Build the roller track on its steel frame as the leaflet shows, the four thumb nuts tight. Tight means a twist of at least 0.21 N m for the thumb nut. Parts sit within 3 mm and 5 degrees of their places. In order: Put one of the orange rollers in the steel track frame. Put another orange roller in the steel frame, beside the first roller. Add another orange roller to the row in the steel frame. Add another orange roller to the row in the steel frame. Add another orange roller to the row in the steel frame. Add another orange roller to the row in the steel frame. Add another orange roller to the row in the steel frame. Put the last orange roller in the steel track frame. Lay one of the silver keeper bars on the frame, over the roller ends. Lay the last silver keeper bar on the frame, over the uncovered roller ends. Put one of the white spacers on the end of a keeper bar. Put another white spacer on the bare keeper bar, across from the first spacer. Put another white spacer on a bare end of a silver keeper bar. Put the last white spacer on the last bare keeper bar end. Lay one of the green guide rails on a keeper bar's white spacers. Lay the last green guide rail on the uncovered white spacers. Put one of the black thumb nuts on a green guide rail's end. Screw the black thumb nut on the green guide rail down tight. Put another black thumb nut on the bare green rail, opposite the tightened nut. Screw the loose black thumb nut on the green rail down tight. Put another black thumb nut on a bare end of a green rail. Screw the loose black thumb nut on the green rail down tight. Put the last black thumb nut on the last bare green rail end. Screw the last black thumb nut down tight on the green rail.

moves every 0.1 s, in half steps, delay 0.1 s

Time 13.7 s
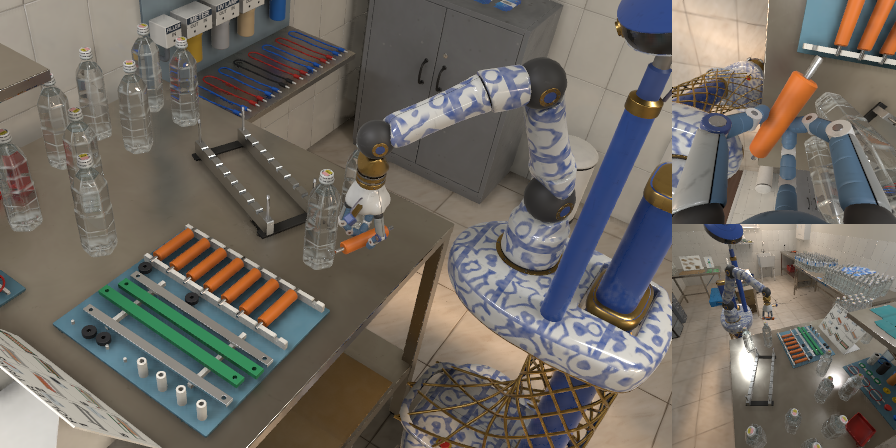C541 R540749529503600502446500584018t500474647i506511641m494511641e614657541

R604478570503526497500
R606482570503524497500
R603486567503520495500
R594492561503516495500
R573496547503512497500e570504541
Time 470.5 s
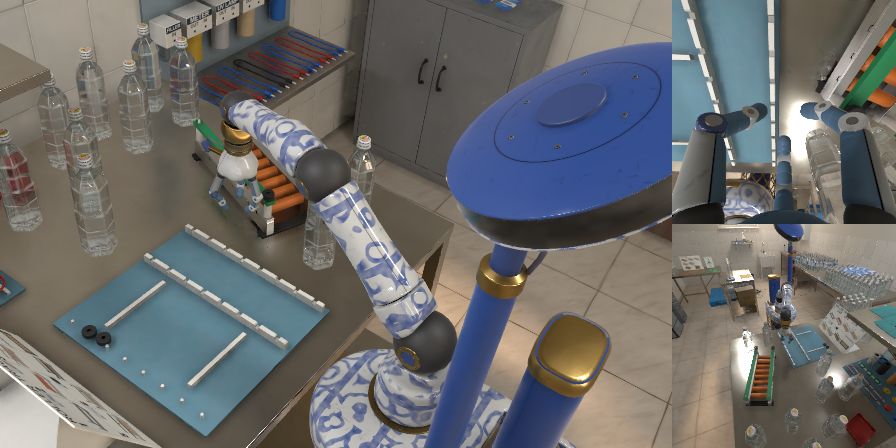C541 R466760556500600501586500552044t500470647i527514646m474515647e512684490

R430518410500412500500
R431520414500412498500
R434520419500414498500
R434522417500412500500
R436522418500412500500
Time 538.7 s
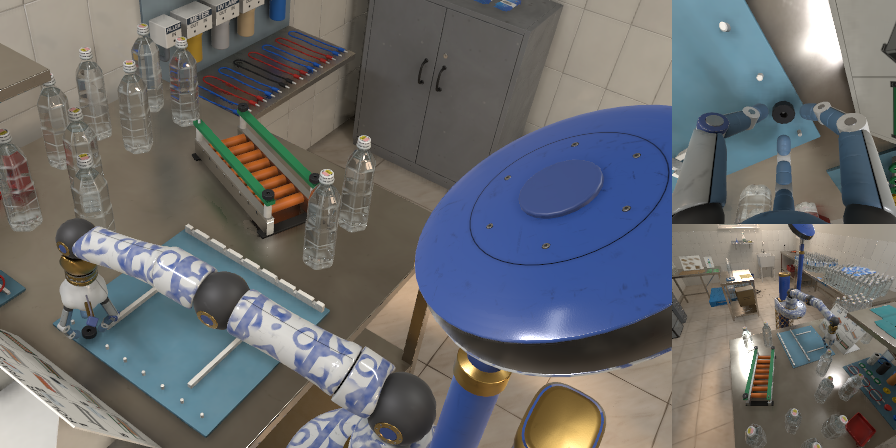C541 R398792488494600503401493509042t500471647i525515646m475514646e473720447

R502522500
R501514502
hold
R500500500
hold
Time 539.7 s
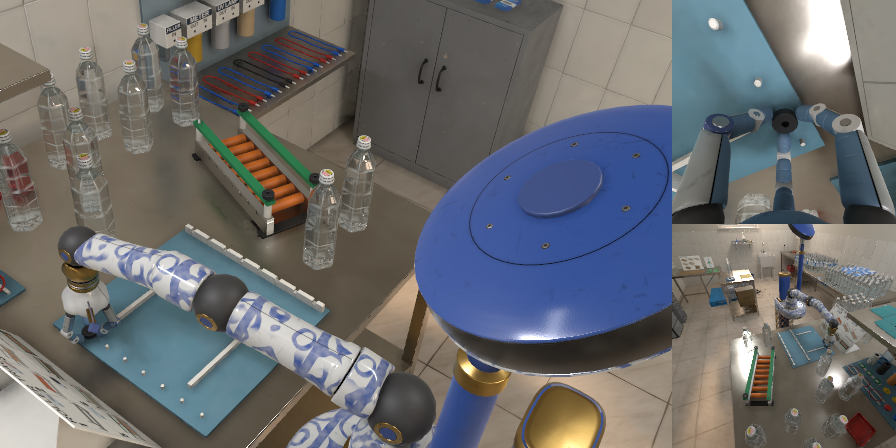C541 R398795488494600503401493509032t500476646i521512646m479512646e473721447

Rt500502502i501501502
Rt500502499i494497498m505498498
Rt500511494i482489490m516490491
Rt500519489i473484482m525485484
Ri475486483m523486485
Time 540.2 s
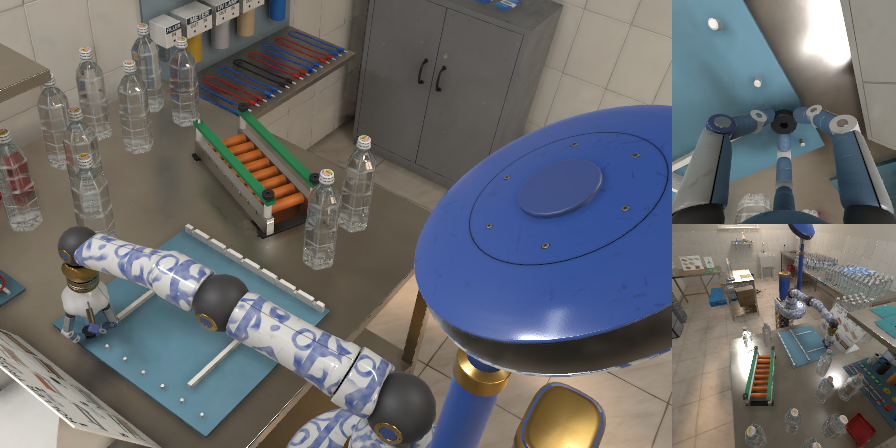C541 R398795488494600503401493509023t500480645i517510645m483510645e473721447

hold
hold
R502478500498498500500
R502452500498496500500
R503420497500488500500
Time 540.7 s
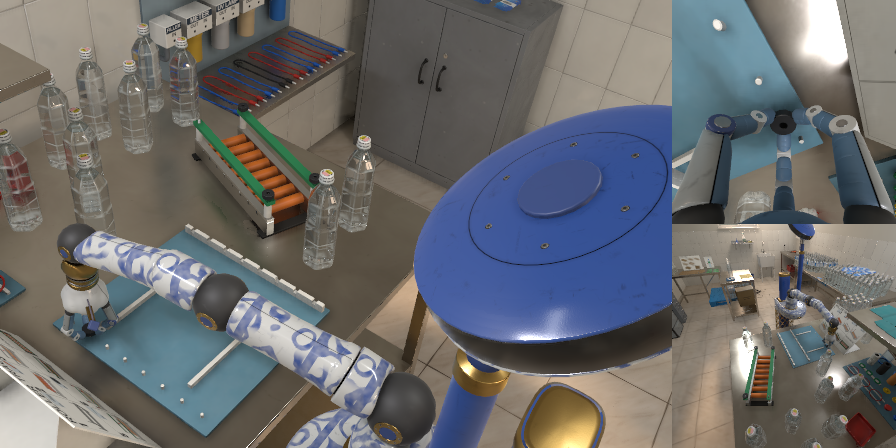C541 R398792488494600502401494508022t500480645i516510645m483509644e473720447

R503396486502480500500
R509382473502472499500
R514376462501466496500
R517378449501460496500
R521386435501456496500
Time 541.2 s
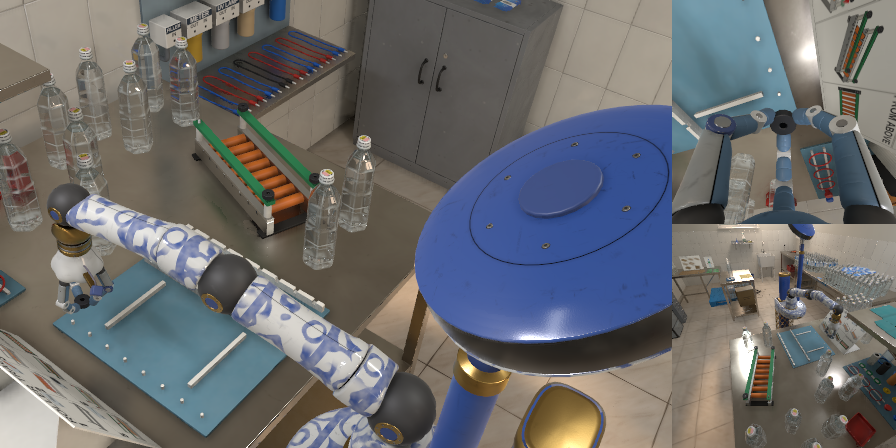C541 R400763482494600502401494484022t500480645i516510645m483509644e476706444

R526396420501452496500
R529402410501450496500
R531414403501448496500
R532424397499446496500
R534432389499446496500
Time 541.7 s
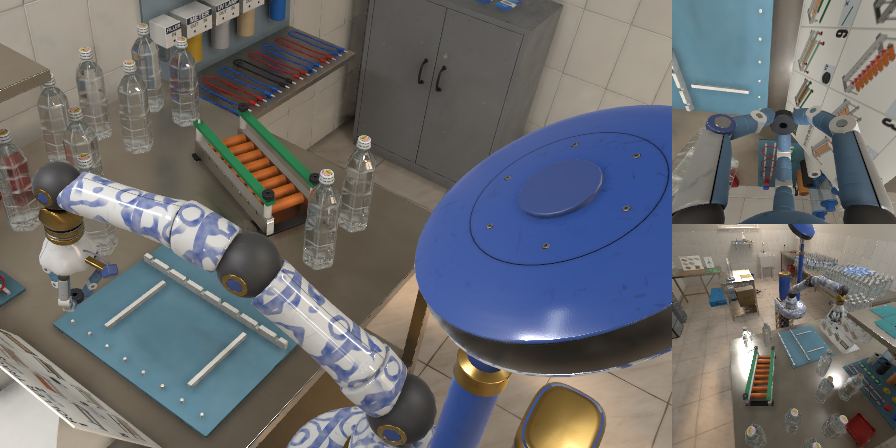C541 R407737460495600501418497442022t500480645i516510645m483509644e485682432

R535438385499444496500
R536446381499444496500i477486485
R537452377499444496500
R540458376499446496500
R537464377499448498500
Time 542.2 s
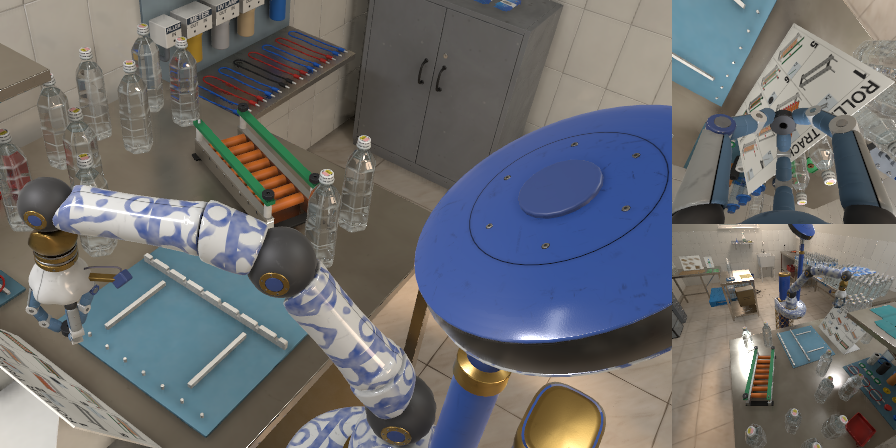C541 R416722428498600499457499410022t500480645i516510645m483509644e497667419

R538470375499450498500
R538474374499452498500
R538478375499456498500
R540482374497458497500
R539486380497464497500
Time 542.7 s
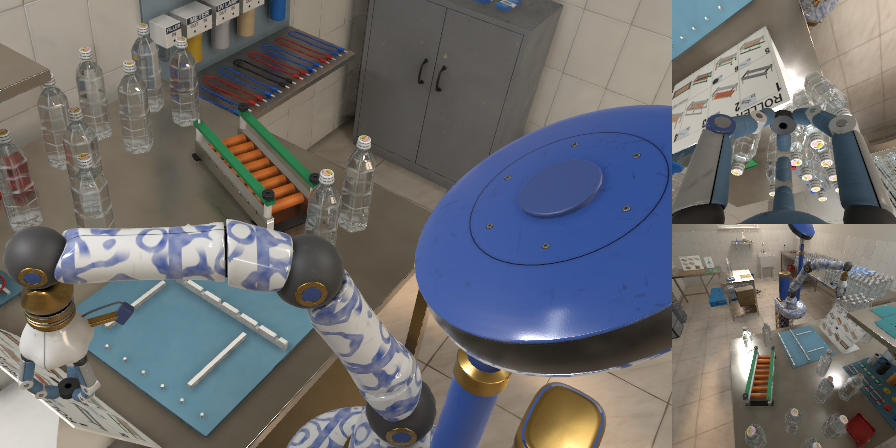C541 R426714395500600499500499400022t500480645i516510645m483509644e506661409

R535490387499470498500
R527494412498480500500
R519498441498488500500
R509498473498494500500
hold
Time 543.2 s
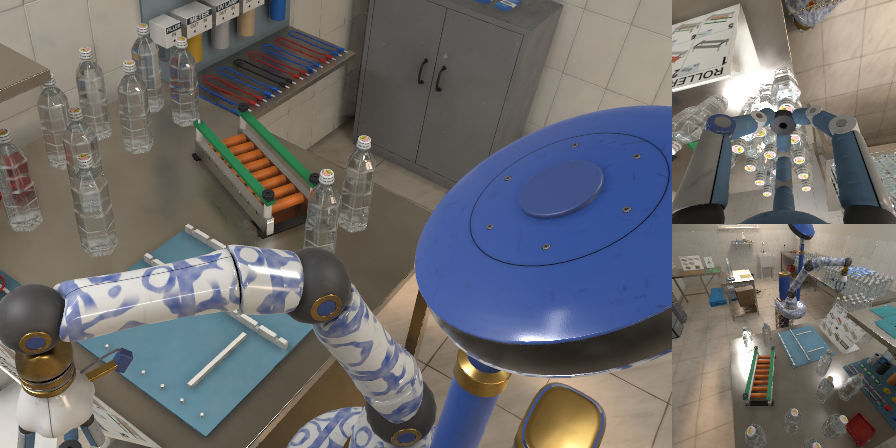C541 R433712371501600498521498402022t500480645i516510645m483509644e507660402

hold
hold
hold
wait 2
B500497500
B500493500
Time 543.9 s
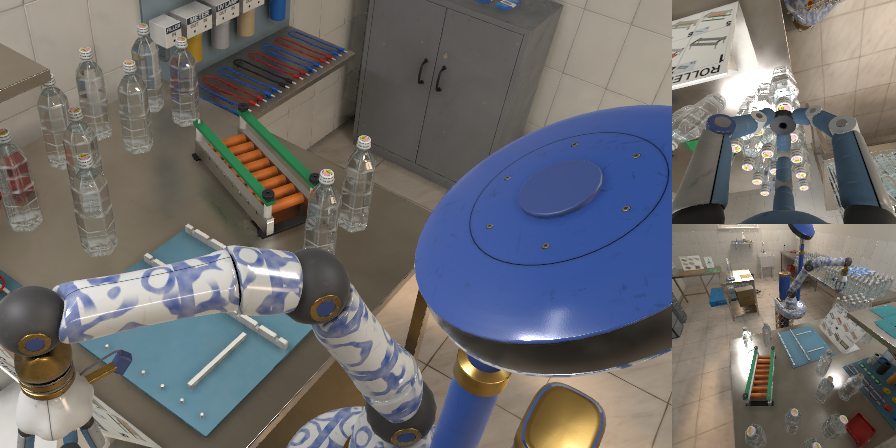C541 R433712371501600497521497402022t500480645i516510645m483509644e507660402

B500490500
B499487500
B499484500
B499480500
B499477500
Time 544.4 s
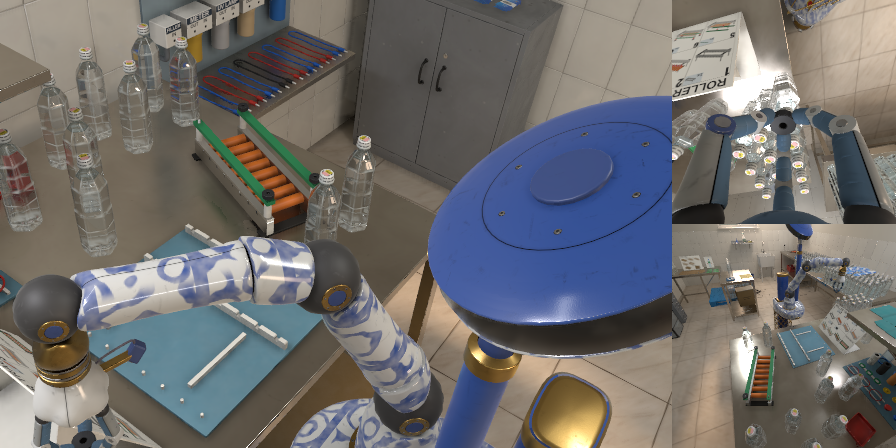C541 R437712376501600497521497402022t500480645i516510645m483509644e511660407

B499473500
B499470500
B499467500
B499464500
B498462500
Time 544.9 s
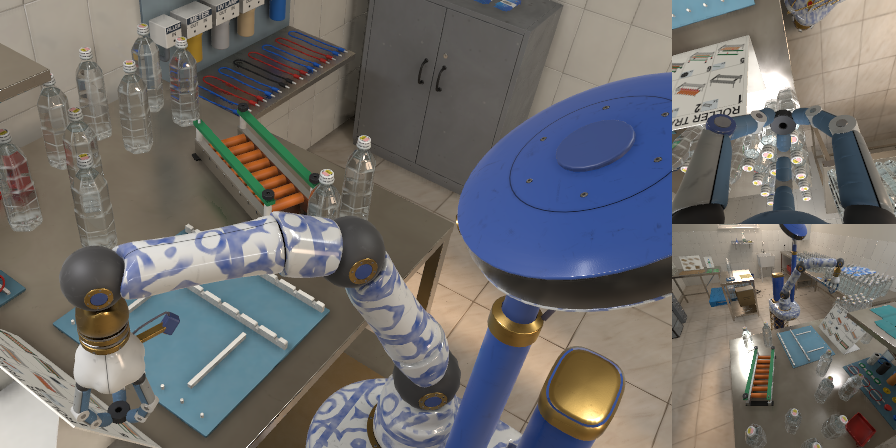C541 R447712391501600497521497402022t500480645i516510645m483509644e522660422

B498458500
B498457500
R500500500 B498453501
B498451500
B498448500
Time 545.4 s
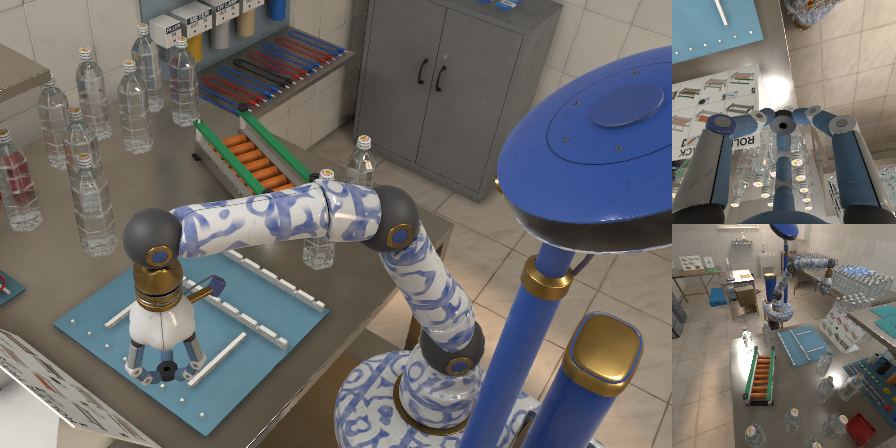C541 R461713410501600497521497402022t500480645i516510645m483509644e536660442

B498447500
B498445501
B498444501
B498440500
B498440500
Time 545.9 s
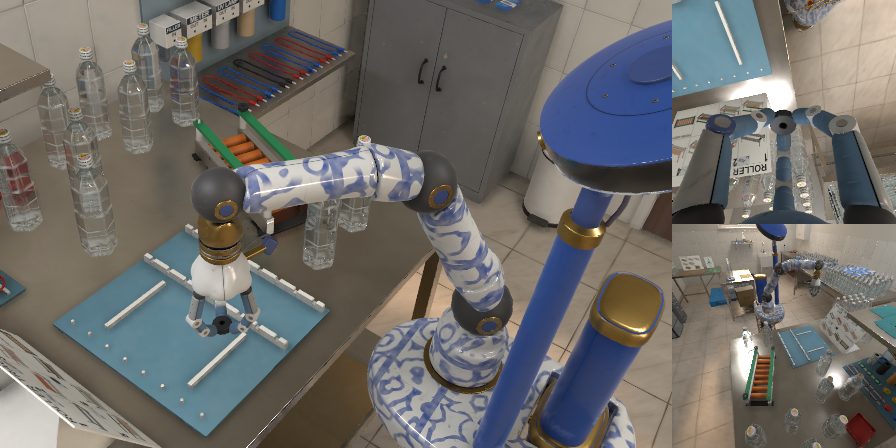C541 R479712434501600497521497402022t500480645i516510645m483509644e553660466

B497438500
B497436500
B497435500
B498434500
B498433500
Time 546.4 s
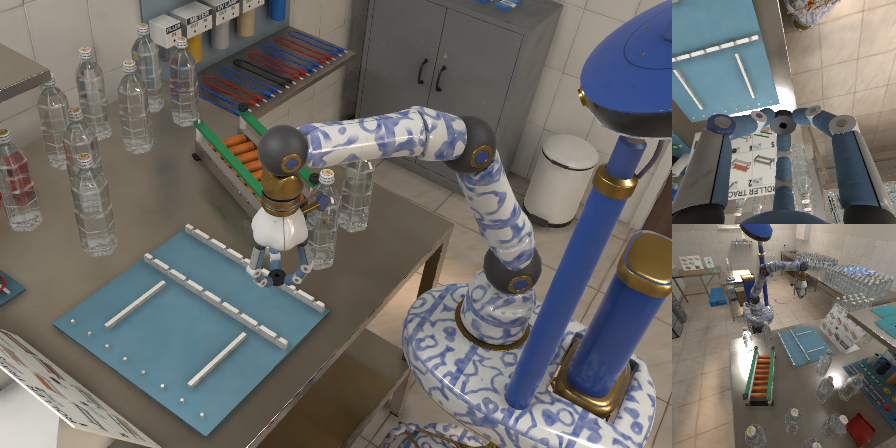C541 R497712459501600497521497402022t500480645i516510645m483509644e569660488

B497434501
B497433501
B497433500
B497432500
B497433500
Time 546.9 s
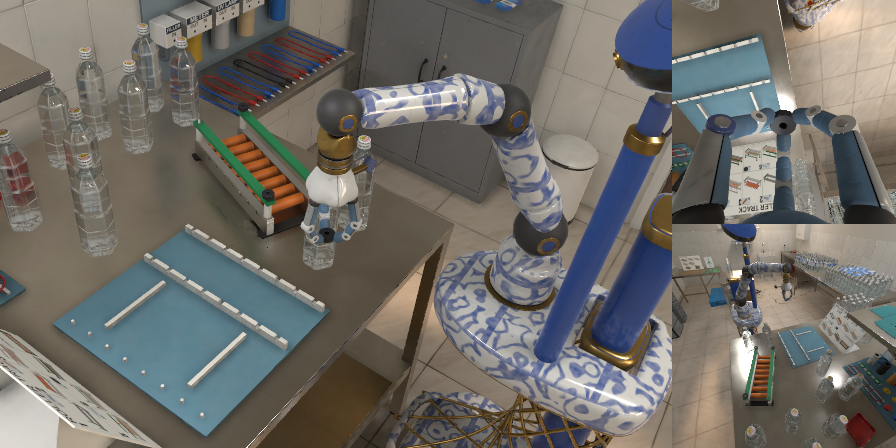C541 R518712488501600497521497402022t500480645i516510645m483509644e590660517

B498434500
B498434500
B497435500
B497436500
B498437501
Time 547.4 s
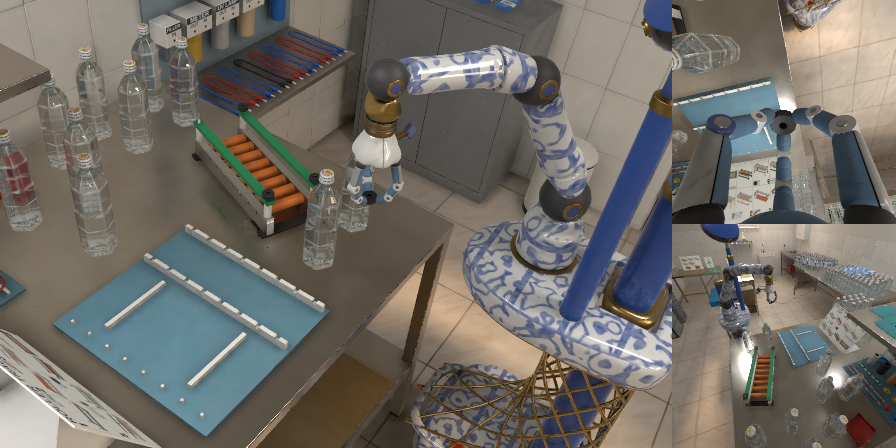C541 R538713517501600497521497402022t500480645i516510645m483509644e611660546

B498440500
B497440500
B497442500
B498443500
B498445500
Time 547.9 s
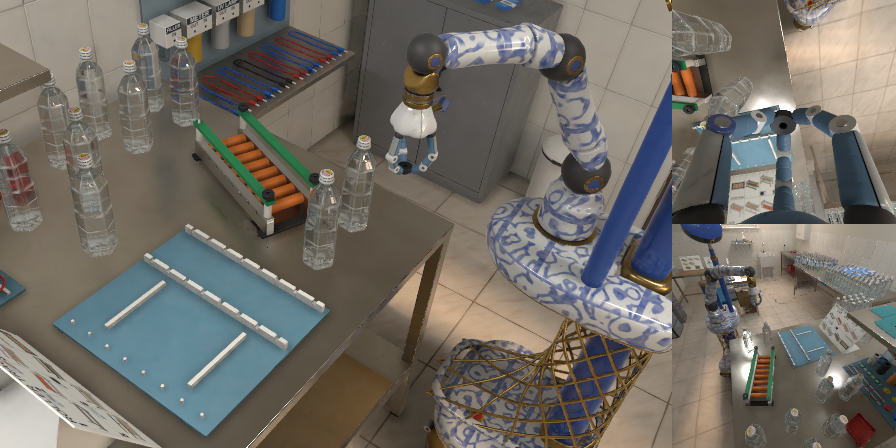C541 R559712545501600497522497402022t500480645i516510645m483509644e633660577

B498447501
B498450501
B498451500
Rt500519489i478486485 B498454500
B498456500
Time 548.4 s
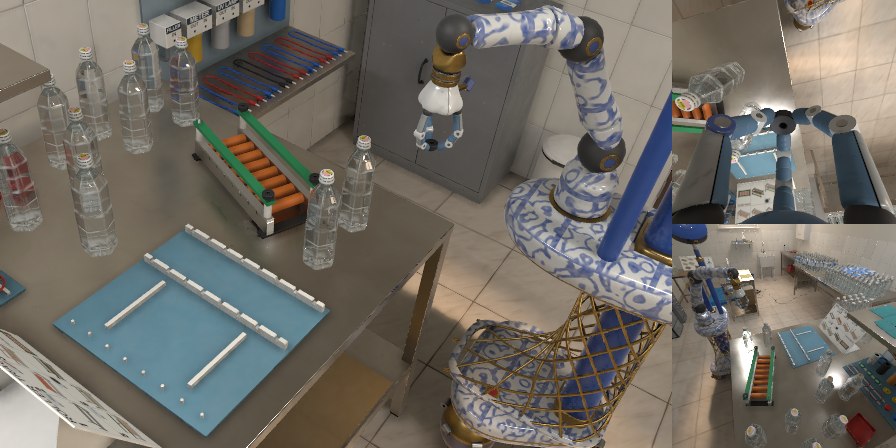C541 R573713565501600497522497402022t500480645i516509645m483509644e646660595

B499460500
B499462500
B499465500
B498468500
B499471500
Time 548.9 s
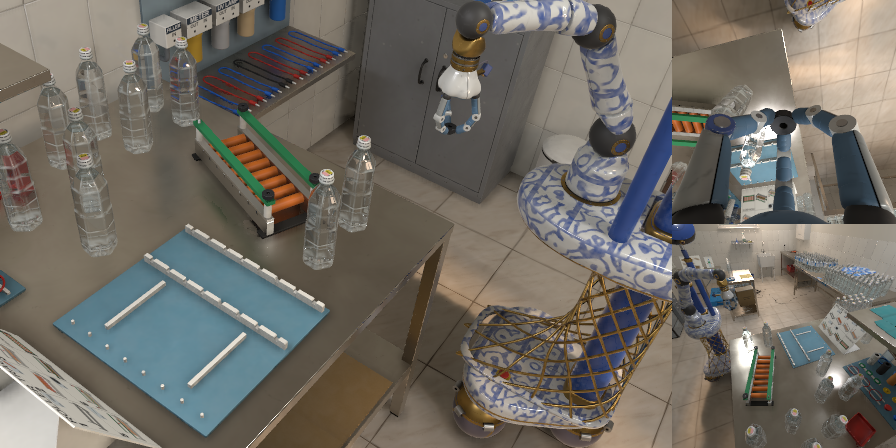C541 R585712582501600497522497402022t500481644i517509645m484509644e658660613

B499474500
B499478500
B499481500
B499484500
B500488500
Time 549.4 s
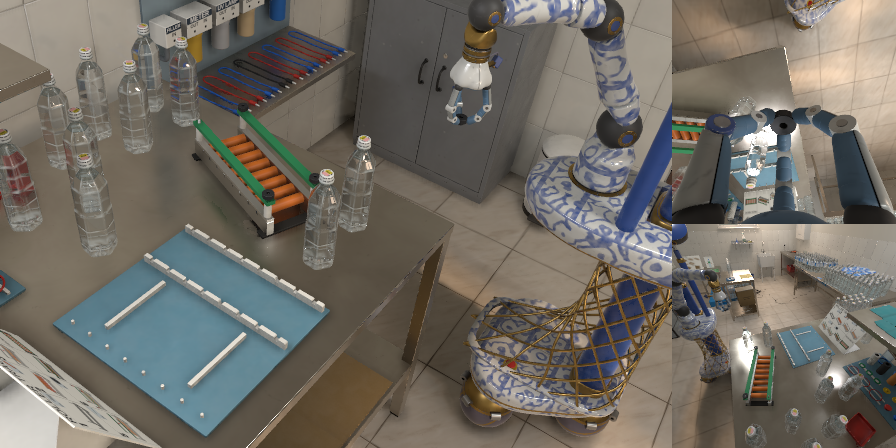C541 R593712593501600497522497402022t500481644i517509645m484509644e667660625

B500491500
B500494500
hold
B501500500
B504500500
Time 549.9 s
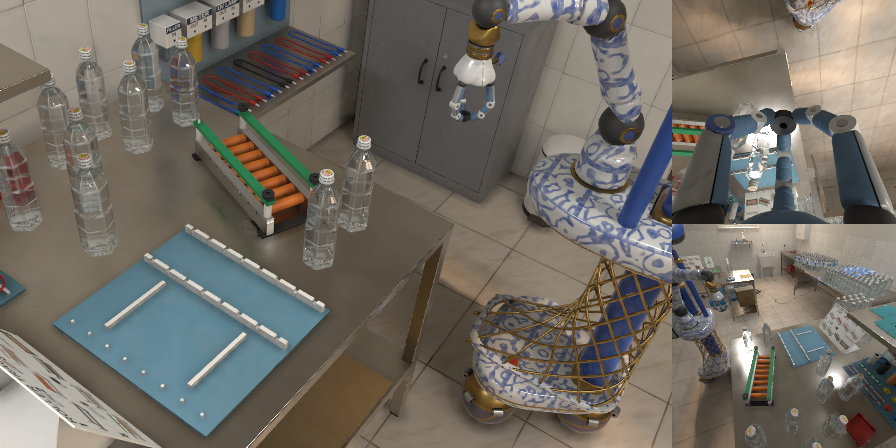C541 R594712595501600497522497402022t500481644i517509645m484509644e669660627

B508500500
B511501500
B514501500
B516501499
B519501499
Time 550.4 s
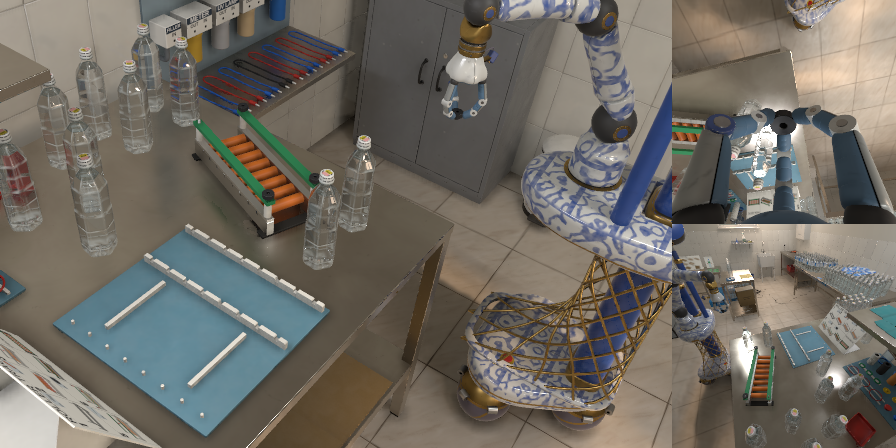C541 R589712598501600497522497402022t500481644i517509645m484509644e663660630

B523501499
B526502500
Rt500518491i477487486 B528502499
B531502499
B534502499
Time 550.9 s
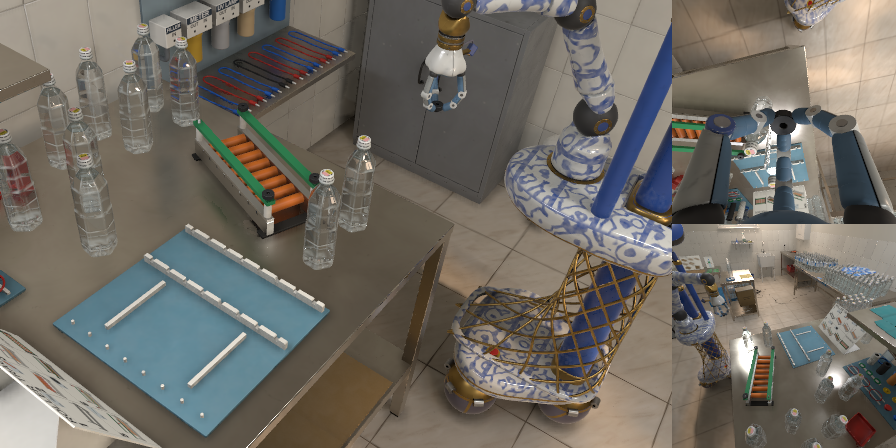C541 R577712606501600497521497402022t500481645i517510645m484509644e651660637

B535502499
B537501499
B540502499
B542502499
B543502499
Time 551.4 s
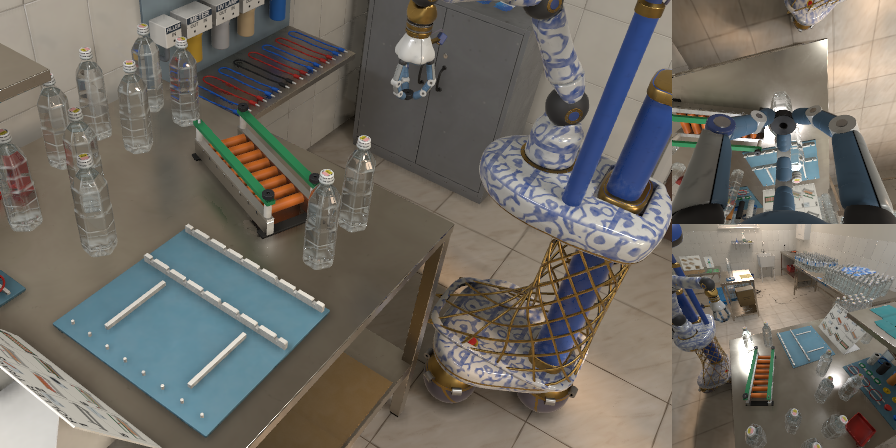C541 R560712616501600497521497402022t500480645i517510645m484509644e637660646

B545502499
B546503498
B548503498
B549503499
B548502499
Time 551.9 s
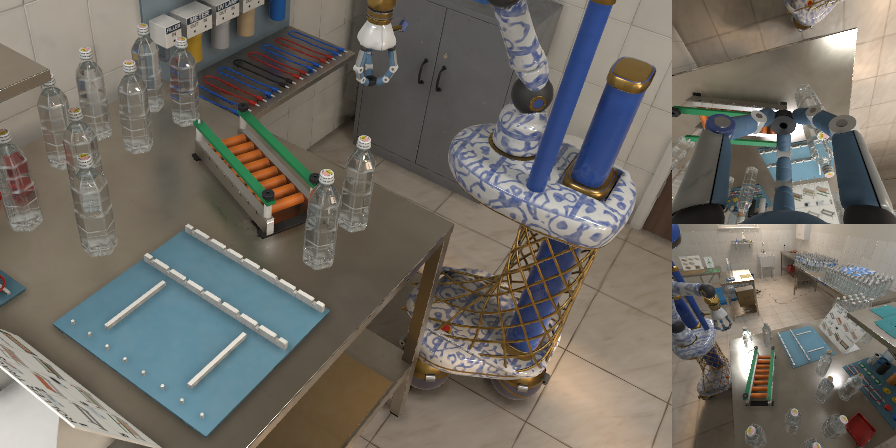C541 R537713630501600497520497402022t500480645i517510645m484509644e612660661

B550502498
B550503498
B551503499
B550502499
B550502498
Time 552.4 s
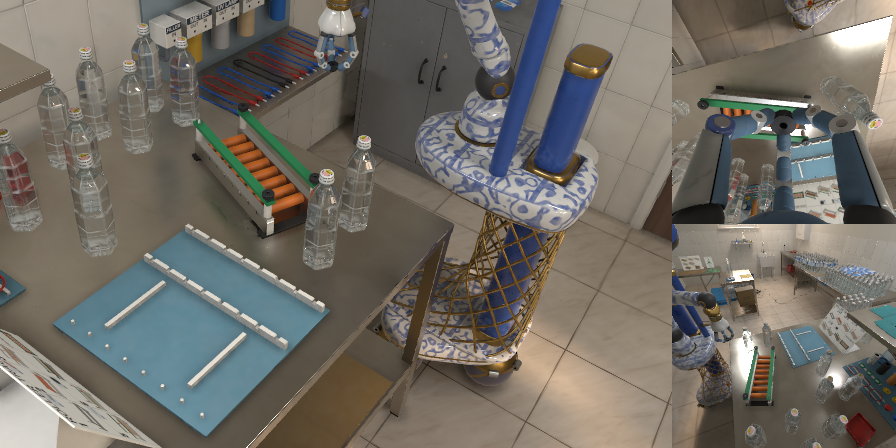C541 R516713643501600497520497402022t500480645i517510645m484509644e593660672

B549503498
B549503499
B547503499
B547502498
B546502498
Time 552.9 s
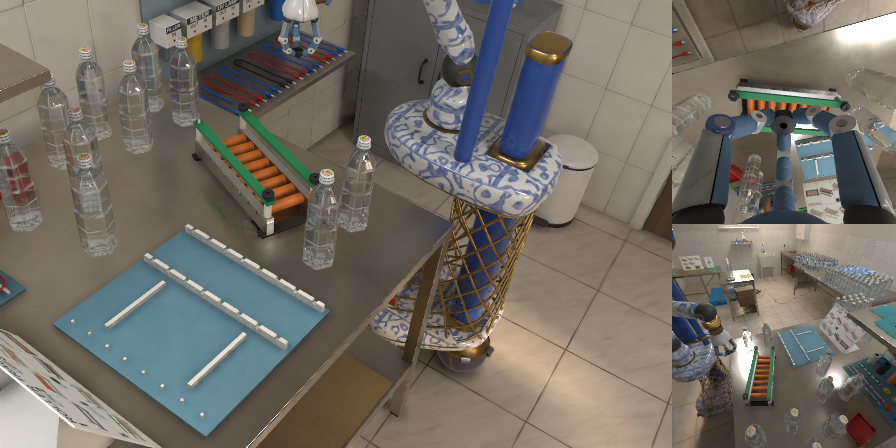C541 R493712658501600497519497402022t500480645i517510645m484509644e571660686

B544502499
B543503499
B541502499
B539502499
B537502499
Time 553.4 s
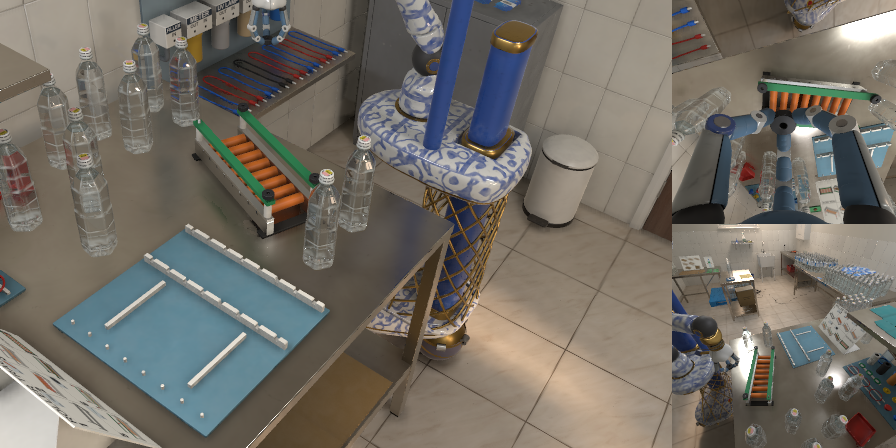C541 R473713670501600497519497402022t500480645i517510645m484509644e551660699

B535502499
B533502499
B530501499
B527501499
B524501499
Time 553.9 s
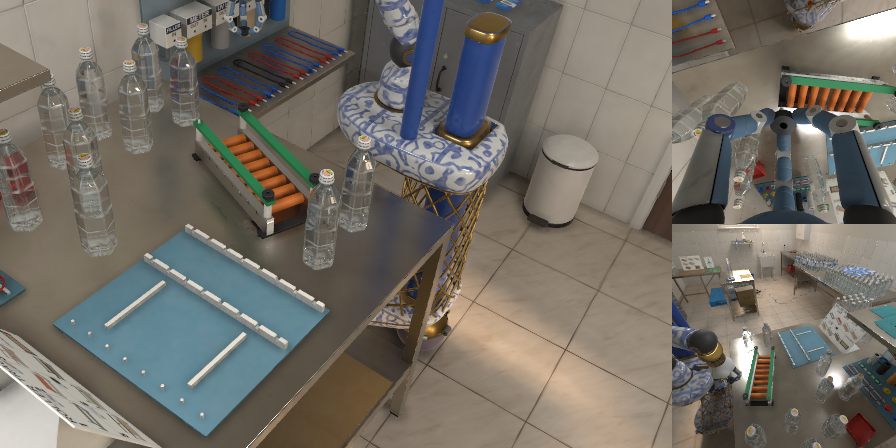C541 R458713680501600497519497402022t500480645i517510645m484509644e535660709

B522502499
B519501500
B516501500
B513501500
B509501499
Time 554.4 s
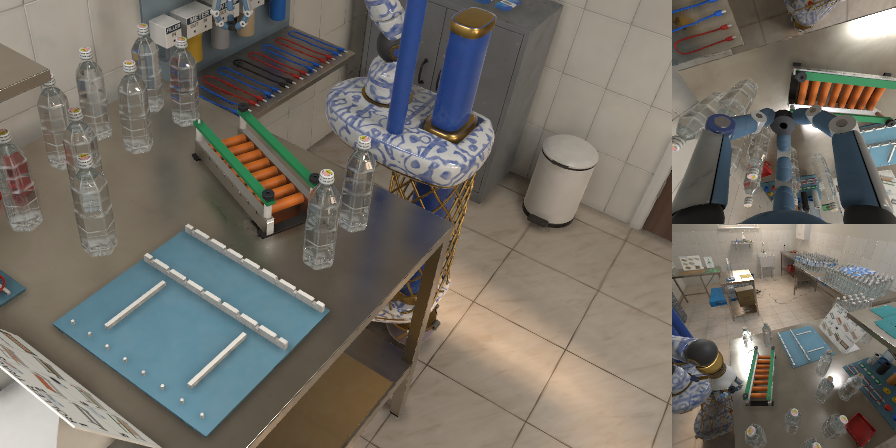C541 R449712686501600497518497402022t500480645i517510645m484509644e525660715

B506500500
hold
hold
hold
R493512486500496500500
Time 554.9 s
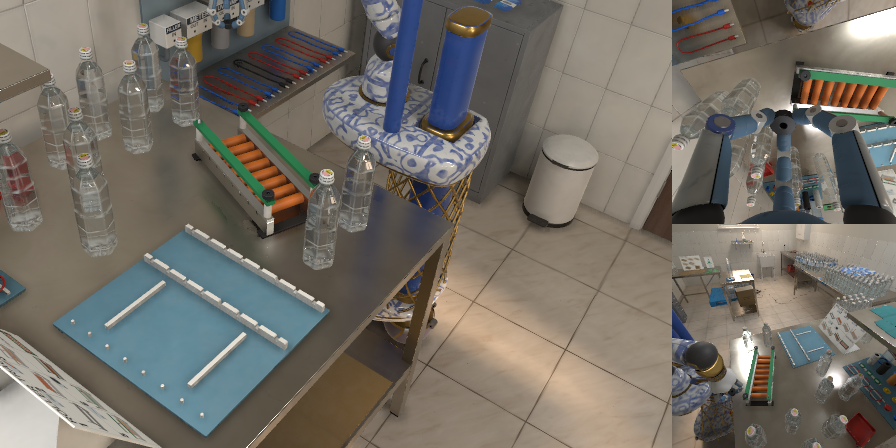C541 R448712687501600497518497402022t500480645i517510645m484509644e523660717

R485526471500488500500
R474546450500476500500
R465564435498464500500
R461576426498454500500
R460584424496446499500
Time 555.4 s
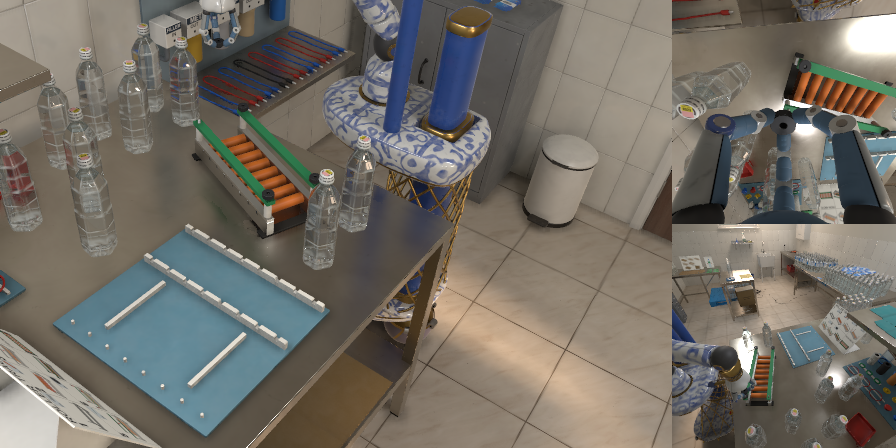C541 R441724676503600497538496408022t500480645i517510645m484509644e515666713

R461590426496444501500
R463594433496444501500
R469594445496450501500
R476592455496458501500
R486572474497474503500
